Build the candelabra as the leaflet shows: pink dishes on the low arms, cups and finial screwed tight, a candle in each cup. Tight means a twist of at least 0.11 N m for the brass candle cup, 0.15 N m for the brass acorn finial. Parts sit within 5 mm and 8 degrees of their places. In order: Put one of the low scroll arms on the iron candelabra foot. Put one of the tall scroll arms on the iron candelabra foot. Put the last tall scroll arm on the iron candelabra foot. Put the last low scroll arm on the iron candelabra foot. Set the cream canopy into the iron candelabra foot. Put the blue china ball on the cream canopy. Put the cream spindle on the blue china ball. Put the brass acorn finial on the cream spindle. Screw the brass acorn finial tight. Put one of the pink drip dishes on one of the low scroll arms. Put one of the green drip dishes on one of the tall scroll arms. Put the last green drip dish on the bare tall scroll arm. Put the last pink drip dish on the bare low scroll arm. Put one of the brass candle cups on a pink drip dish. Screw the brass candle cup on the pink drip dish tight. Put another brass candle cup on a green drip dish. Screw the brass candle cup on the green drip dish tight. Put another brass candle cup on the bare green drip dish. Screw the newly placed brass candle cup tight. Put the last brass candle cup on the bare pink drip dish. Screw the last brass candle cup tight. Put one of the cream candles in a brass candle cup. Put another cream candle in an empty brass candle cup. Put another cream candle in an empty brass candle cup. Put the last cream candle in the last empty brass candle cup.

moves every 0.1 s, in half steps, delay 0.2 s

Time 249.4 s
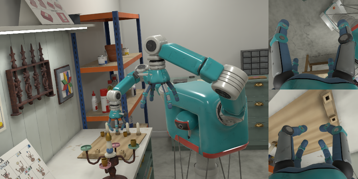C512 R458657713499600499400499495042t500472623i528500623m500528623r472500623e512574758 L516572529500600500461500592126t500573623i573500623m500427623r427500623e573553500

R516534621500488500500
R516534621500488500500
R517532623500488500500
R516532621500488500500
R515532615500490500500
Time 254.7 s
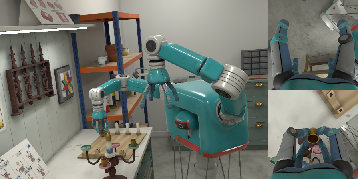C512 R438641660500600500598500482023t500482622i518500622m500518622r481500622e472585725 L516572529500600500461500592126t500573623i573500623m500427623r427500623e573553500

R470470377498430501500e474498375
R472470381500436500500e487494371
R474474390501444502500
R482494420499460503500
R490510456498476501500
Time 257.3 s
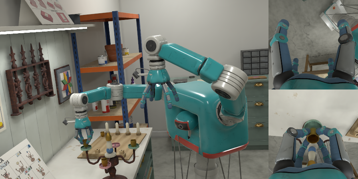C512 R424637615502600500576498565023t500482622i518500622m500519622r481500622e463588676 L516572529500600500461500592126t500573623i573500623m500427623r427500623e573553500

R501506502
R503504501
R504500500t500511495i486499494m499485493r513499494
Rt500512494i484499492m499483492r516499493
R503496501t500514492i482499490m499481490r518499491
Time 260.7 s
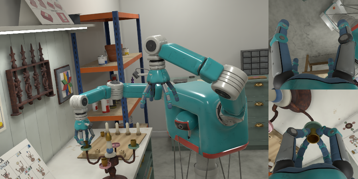C512 R424639615503600500403503524023t500482622i518500622m500519622r481500622e463586676 L516572529500600500461500592126t500573623i573500623m500427623r427500623e573553500

R503498501504608498500i483498491m498481490r517498491e503490496
R504498500503608501500i483498491m498481490r517498491
R504498500503608501500t500509496i488499495m499486494r512499495
R504498500502608499500t500503499i496500499m500496499r504500499
R504498500502598499500t500499500i501500500m500501500r499500500
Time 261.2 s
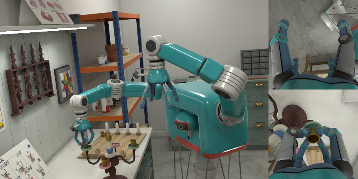C512 R424639615502600500479501598023t500482622i518500622m500519622r482500622e464583676 L516572529500600500461500592126t500573623i573500623m500427623r427500623e573553500

R504498500502558499500t500498500i502500500m500502500r498500500
R504498500500508500500t500497500i503500500m500503500r496500500
R503498501498452501500t500496500i504500500m500505500r495500500e499498498
R501498502498412501500t500494500i505500500m500506500r495500501
R500496500498394501500t500495501i505500500r496500501
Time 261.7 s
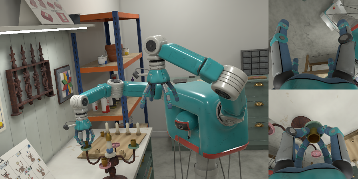C512 R424639615502600500509500600030t500478622i522500623m500522623r478500622e464583676 L516572529500600500461500592126t500573623i573500623m500427623r427500623e573553500

R500496500498390501500r497500501
R501496502496388502500e496506502
R503496501496388500500t500499500r498500500
R503498501498390501500
R503498501498390501500r499500500e500506500
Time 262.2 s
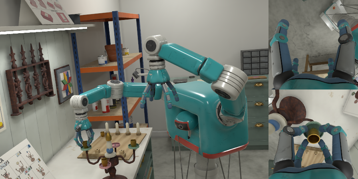C512 R424639615503600499420503559040t500473623i527500623m500527623r474500623e463585676 L516572529500600500461500592126t500573623i573500623m500427623r427500623e573553500

R500496500496388502500
R500496500496388502500
R501498502498390501500e502500499
R503498501498390501500
R503496501498388501500
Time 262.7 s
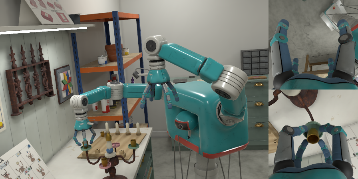C512 R424639615503600500408502461040t500473623i527500623m500527623r473500623e463586676 L516572529500600500461500592126t500573623i573500623m500427623r427500623e573553500

R501496502496388502500
R501498502497390499500
R503496501498390501500e499500498
R502496499496388502500
R503496501496388502500
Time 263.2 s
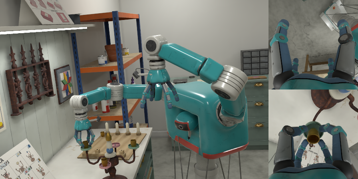C512 R424639615503600500477501403040t500473623i527500623m500527623r473500623e463588676 L516572529500600500461500592126t500573623i573500623m500427623r427500623e573553500

R503498501498390501500
R502498499498390501500e501500497
R502498499498388501500
R501496502496388502500
R501496502496388502500
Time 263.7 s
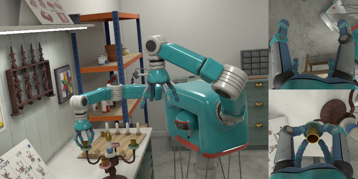C512 R424639615503600500572498431040t500473623i527500623m500527623r473500623e463588676 L516572529500600500461500592126t500573623i573500623m500427623r427500623e573553500

R503496501498388501500
R503498501498390501500e501500502
R503498501496390502500t500505500i496500500m500496500r504500500
R501496502496388502500t500511500i489500500m500489500r511500500
R503498501498398501500i489500500
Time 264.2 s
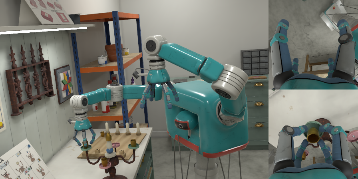C512 R424639615503600500596498527040t500473623i527500623m500527623r473500623e463590676 L516572529500600500461500592126t500573623i573500623m500427623r427500623e573552500

R502498499500440500500t500504499i494500498m500494498r506500498
R502496499500480500500t500507496i489500495m500490495r511500495
R503496501t500512493i482500490m500483490r517500490
Rt500512493m500482490r518500490
Rm500483491r517500491
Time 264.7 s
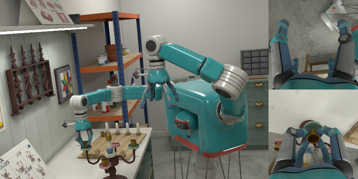C512 R424639615503600500565498576024t500481622i519500622m500519622r482500622e463590676 L516572529500600500461500592126t500573623i573500623m500427623r427500623e573552500

hold
R503494501500510500500
R501494502500550500500t500509496i487500494m500487494r513500494e500492500
R501496502502590499500
R503496501502608499500i487500493
R502494499502612499500t500507497i490500495m500490495r511500495
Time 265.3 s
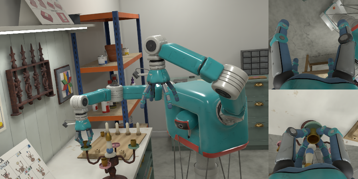C512 R424639615503600500582498557023t500482622i519500622m500518622r482500622e463590676 L516572529500600500461500592126t500573623i573500623m500427623r427500623e573553500

R500496500502612499500e500490496
R502496499504612498500
R503494501504612498500
R503496501503610501500
R502496504503610501500
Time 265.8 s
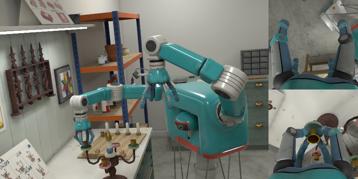C512 R424639615503600500595497468024t500481622i519500622m500519622r482500622e463589676 L516572529500600500461500592126t500573623i573500623m500427623r427500623e573553500

R501496502504612498500
R503496501504612498500e502494499
R503496501502612499500
R503496501502610499500
R501498502502610499500e500496500
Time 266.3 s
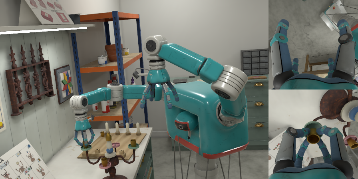C512 R424639615503600500520500402024t500481622i519500622m500519622r482500622e463588676 L516572529500600500461500592126t500573623i573500623m500427623r427500623e573553500

R502496499502612499500
R502494499502612499500
R503496501504612498500e503490496
R503496501504612498500
R503494501502610499500
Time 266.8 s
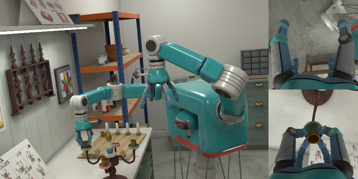C512 R424639615503600499426502433024t500481622i519500622m500519622r482500622e463587676 L516572529500600500461500592126t500573623i573500623m500427623r427500623e573553500

R503496501502610499500
R503496501502612499500
R503496501504612500500e502492499
R503496501504610500500
R502496499502610499500
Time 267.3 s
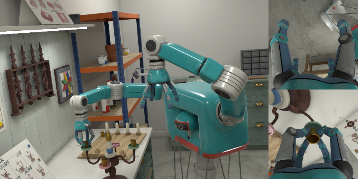C512 R424639615503600500408503540024t500481622i519500622m500519621r482500622e463585676 L516572529500600500461500592126t500573623i573500623m500427623r427500623e573553500

R503496501502612499500e501490497
R501496502502612499500t500505498i492499497m500493498r508499497
R503496501503612501500t500502499i498500499m500498499r502500499
R503496501502600499500t500499500i501500500m500501500r499500500
R503496501502560499500t500498500i502500500m500502500r498500500
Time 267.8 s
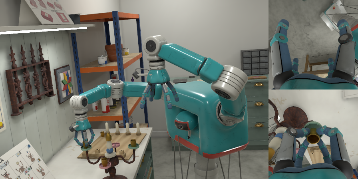C512 R424639615503600500478501597024t500481622i519500622m500519622r482500622e464584676 L516572529500600500461500592126t500573623i573500623m500427623r427500623e573553500

R503496501500510500500t500497500i503500500m500503500r497500500
R502496499498452501500t500496500i504500500m500504500r496500500
R501498502498410501500m500503500e498504496
R501498502498392501500t500497500i503500500m500503500r496500500
R503496501496390502500t500497501i503500501m500503501r496500501
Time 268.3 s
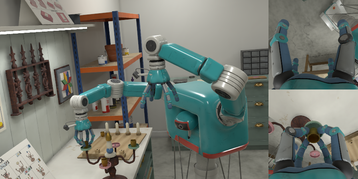C512 R424639615503600499500501600032t500477622i523500622m500522622r478500622e464584676 L516572529500600500461500592126t500573623i573500623m500427623r427500623e573553500

R503498501496390502500m500503501
R501498502498388501500e502500499
R501496502498388501500t500499500i501500500
R502494499496390502500i501500500m500501500r499500500
R503498501496390502500
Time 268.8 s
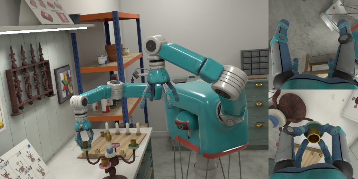C512 R424639615503600500414502551039t500474623i526500623m500526623r474500623e463585676 L516572529500600500461500592126t500573623i573500623m500427623r427500623e573553500

R501498502498388501500
R501496502498388501500e500504500
R502498499498390501500
R503498501496390502500
R503498501496388500500e498504501
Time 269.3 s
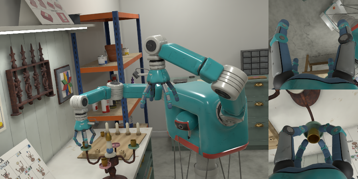C512 R424639615502600500413502451040t500473623i527500623m500527623r473500623e463587676 L516572529500600500461500592126t500573623i573500623m500427623r427500623e573553500

R501496502498388501500
R502496499498388501500
R503498501498390501500
R501498502496390502500e498502501
R503496501496388502500
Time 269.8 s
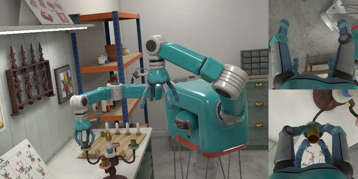C512 R424639615503600500488500401040t500473623i527500623m500527623r473500623e463588676 L516572529500600500461500592126t500573623i573500623m500427623r427500623e573552500

R503496501496388502500
R502498499498390501500
R502498499498390501500e502502499
R503496501498388501500
R501494502496388502500
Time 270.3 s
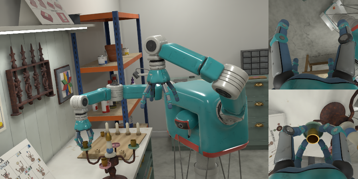C512 R424639615503600500585498447040t500473623i527500623m500527623r473500623e463589676 L516572529500600500461500592126t500573623i573500623m500427623r427500623e573552500

R503496501496388502500
R503498501498390501500t500505500i495500500m500496500r505500500e502496499
R501498502498390501500t500510500i491500500m500491500r509500500
R500496500496400502500t500504499i494500498m500494498r507500498
R500494500498438501500t500503500i497500500m500498500r503500500
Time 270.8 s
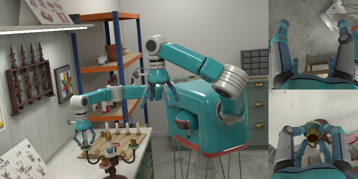C512 R424639615503600500593498538039t500474623i526500623m500526623r473500623e463589676 L516572529500600500461500592126t500573623i573500623m500427623r427500623e573553500

Rt500499500i496500500m500496500r505500500
Ri497500501m500498501r499500501
Ri496500500m500497500
R503498501500510500500t500502500i498500499r503500499 Le508492503
R503498501500550500500t500507497i490500495m500491496r512500495
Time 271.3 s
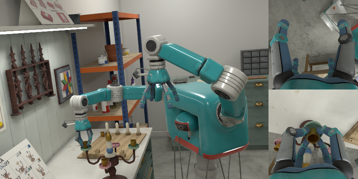C512 R424639615503600500565498576027t500479623i520500623m500520623r480500624e463590676 L516572529500600500461500592126t500573623i573500623m500427623r427500623e572554500

R503498501502592499500t500509496i488500494m500489495r515500494
R503498501502608499500t500510496i486500493m500487494r515500493
R502496499502610499500t500509496i485500493m500487494r516500493e501496502
R503496501502612499500r515500493
R503496501504612498500
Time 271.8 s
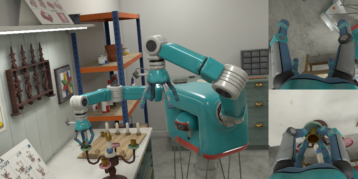C512 R424639615503600500598497520023t500481623i518500622m500518622r481500623e463590676 L516572529500600500461500592126t500573623i573500623m500427623r427500623e573552501

R503496501504612498500e502494499
R502496499503612501500
R503496501503610501500
R501496502502610499500
R501498502504612498500e503490496
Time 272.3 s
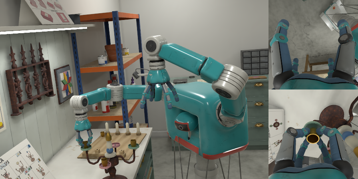C512 R424639615502600500566498425023t500481623i518500622m500518622r481500623e463589677 L516572529500600500461500592126t500573623i573500623m500427623r427500623e573553501

R503498501504612498500
R503496501502612499500
R503496501502612499500
R503496501502612499500
R503496501502610499500e501492502
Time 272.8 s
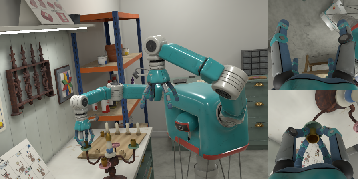C512 R424639615503600500469501405023t500481623i518500622m500518622r481500623e463588676 L516572529500600500461500592126t500573623i573500623m500427623r427500623e573553501

R503498501502610499500
R503498501504612498500
R503498501504612498500
R504498498502612499500t500510495i484500492m501485492r518500491e500494500
R504496500502610499500t500512494i482500491m501483491r520500490
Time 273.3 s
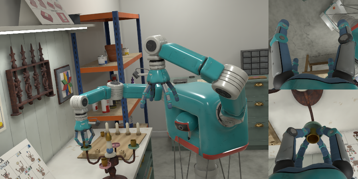C512 R424639615503600500402503479023t500481622i518500622m500518622r481500623e463587676 L516572529500600500461500592126t500573623i573500623m500427623r427500623e573553501

R504496500502610499500t500513494i480501490m501481490r522501489
R503498501504612498500m501481490e504490498
R503498501504612498500m501481490
R503498501504612500500m501481490
R504498500503610501500t500509496i485500493m501486494r515500493
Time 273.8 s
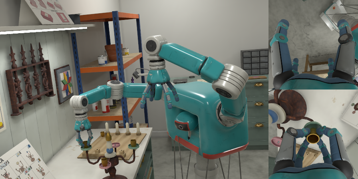C512 R424639615503600500433502574023t500481622i518500622m500518622r482500623e464584676 L516572529500600500461500592126t500573623i573500623m500427623r427500623e573553501

R504498500502610499500t500503499i496500498m500496498r505500498
R503498501502602499500t500499500i501500500m500501500r499500500e502490499
R502498499502560499500t500498500i502500500m500502500r498500500
R504496500500508500500t500497500i503500500m500503500r497500500
R503498501498452501500t500496500i504500500m500504500r495500500
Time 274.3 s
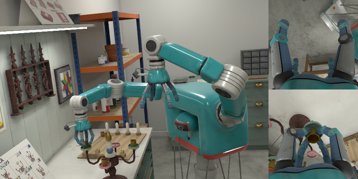C512 R424640615503600500517500599025t500480623i520500623m500519622r481500623e464583676 L516572529500600500461500592126t500573623i573500623m500427623r427500623e573553501

R501498502498412501500t500494500i506500500m500506500r493500500
R501496502498394501500
R501496502496390502500
R502496499496388502500e501500502
R503496501496390502500m500502500
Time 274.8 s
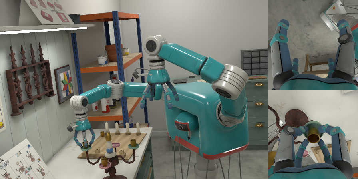C512 R424640615503600500461501592038t500474623i526500623m500525623r474500623e464585676 L516572529500600500461500592126t500573623i573500623m500427623r427500623e573553501

R503496501496390502500
R501498502498390501500
R501498502498388501500
R500498500498388501500e501500497
R502496499496390502500
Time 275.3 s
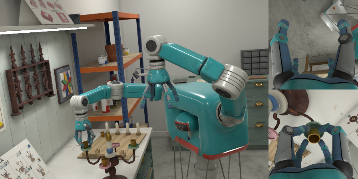C512 R424639615503600500403503523041t500473623i527500623m500527623r473500623e463586676 L516572529500600500461500592126t500573623i573500623m500427623r427500623e573553501

R503494501496390502500t500504500i495500500m500496500r505500500
R502498504498390501500t500511500i488500500m500489500r511500500
R501498502498400501500i489500500
R502498499498440501500t500504500i495500500m500494500r506500500
R502496499500478500500i498500499m500499500r502500499
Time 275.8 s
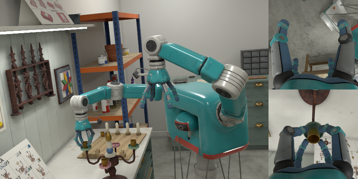C512 R424639615502600500431501428034t500477623i524500623m500525623r476500623e463587677 L516572529500600500461500592126t500573623i573500623m500427623r427500623e573553501

Rt500506497i490500495m500491496r510500495
Rt500512494i482500490m500483491r518500490
R503498501500512500500t500514493i478500488m500479489r522500488
R503496501500550500500e501490502
R503496501502588499500i480500489m500481490
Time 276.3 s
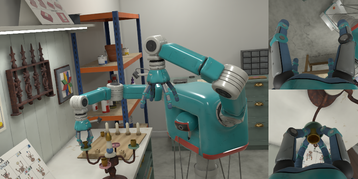C512 R424640615503600500453501412024t500482622i519500623m500520623r481500623e463588676 L516572529500600500461500592126t500573623i573500623m500427623r427500623e573553501

R503496501502606499500
R501496502502602499500
R501496502502576499500
R503496501502552499500
R502496499502542499500
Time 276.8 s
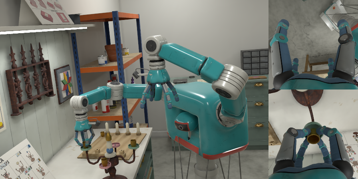C512 R424640615503600499404503473023t500483622i518500622m500519622r482500623e463587676 L516572529500600500461500592126t500573623i573500623m500427623r427500623e573553501

R502496499500540500500
R503496501501540502500e501490502
R501496502503540501500
R503494501502540499500
R503496501500540500500
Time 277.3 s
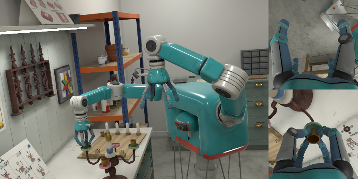C512 R424640615503600500400503509023t500483622i518500622m500519622r482500623e463586676 L516572529500600500461500592126t500573623i573500623m500427623r427500623e573553501

R501496502500538500500
R501496502500538500500
R503496501500540500500
R503496501500540500500
R501496502502540499500
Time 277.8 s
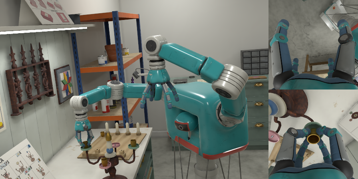C512 R424640615503600500412502548023t500483622i518500622m500519622r482500623e463586676 L516572529500600500461500592126t500573623i573500623m500427623r427500623e573553501

R502496499502540499500
R502496499500540500500e502490499
R503496501500538500500
R503496501500528500500
R502496499500518500500
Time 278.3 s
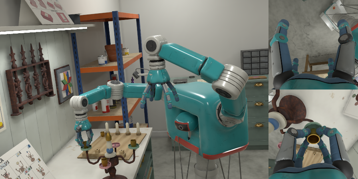C512 R424640615503600500436502577023t500483622i518500622m500519622r482500623e464584676 L516572529500600500461500592126t500573623i573500623m500427623r427500623e573553501

R500496500500514500500
R503496501500512500500
R503496501500496500500
hold
hold
